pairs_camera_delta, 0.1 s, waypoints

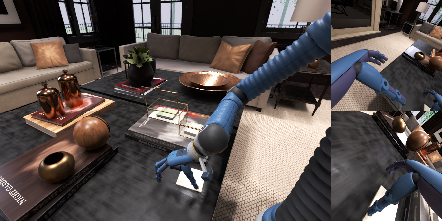R 43 262 611, 0 87 49, -95 -14 26, 116, tips 15 -27 139, 24 111 142, 6 111 142, -9 31 71. L 69 195 208, -34 15 93, 85 -37 37, 116, tips 15 27 139, 23 -111 142, 6 -111 142, -11 -111 137. Camera 1020, 0 -87 -48

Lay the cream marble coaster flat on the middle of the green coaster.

R: position x=+17 y=-5 z=+11 rotation rx=-0.1 ry=-0.2 rz=+0.1 thumb thumb_x=+0 thumb_y=+0 thumb_z=+0 index index_x=-1 index_y=+0 index_z=+0 ring ring_x=+0 ring_y=+0 ring_z=+0 | L: position x=+0 y=+0 z=+0 rotation rx=+0.0 ry=+0.0 rz=+0.0
